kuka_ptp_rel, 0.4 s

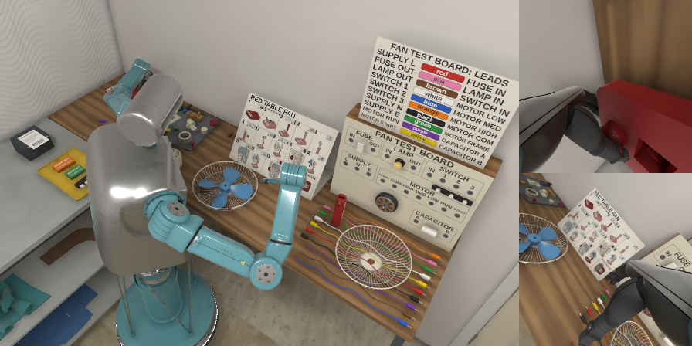R joints 68 40 -28 112 77 -100 5, 485 -191 233, -5 -2 -100, 66 75 -5, 96, tips 15 -12 123, 21 106 124, 4 106 125. L joints -25 66 53 51 44 -49 -53, 167 914 62, -49 62 -61, -87 -31 37, 74, tips 17 0 125, 21 -91 125, 5 -86 125. Torso joints 263. Base. Camera 22 -1006 1281, 27 65 -71, 93 -37 2

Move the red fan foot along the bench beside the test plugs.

L: PTP_REL {A1 -5.82, A2 -1.98, A3 12.01, A4 8.35, A5 -2.55, A6 -8.37, A7 -1.37}
L: GRIP(58.5)
L: SET_thumb({thumb_x -1.4, thumb_y 0.4, thumb_z 0.0})
L: SET_middle({middle_x 1.1, middle_y 0.1, middle_z 0.6})
